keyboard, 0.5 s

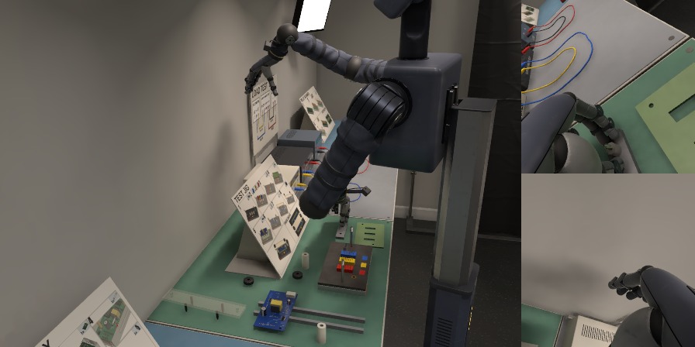R -12 311 1618, 0 100 0, -85 0 53, 96, tips 15 -12 123, 21 106 124, 4 106 125, -13 107 122, -28 104 102. L 276 796 1520, 0 100 1, -30 1 -95, 21, tips 15 -29 124, 24 -64 125, 6 -66 125, -10 -40 66, -21 -39 60. Base. Camera 822, -2 36 93, 100 5 0

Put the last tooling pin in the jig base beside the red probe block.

L> x16 thumb 0 -7 0 index 0 8 0 middle 0 7 0
